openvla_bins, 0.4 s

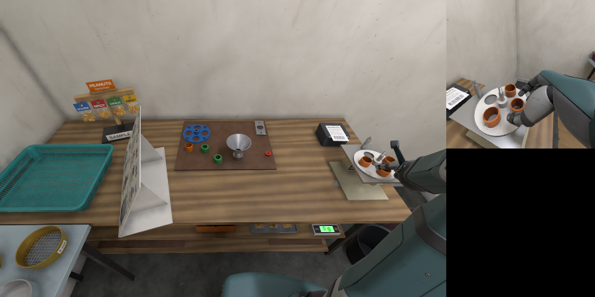R 583 63 688, -4 7 100, 100 -4 4, 29, tips 15 17 124, 15 77 126, 6 43 74. Base. Camera 729, 0 -69 -72

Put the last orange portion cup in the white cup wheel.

68 105 130 124 108 107 88 128 127 128 128 129 128 128 128 128 128 128 128
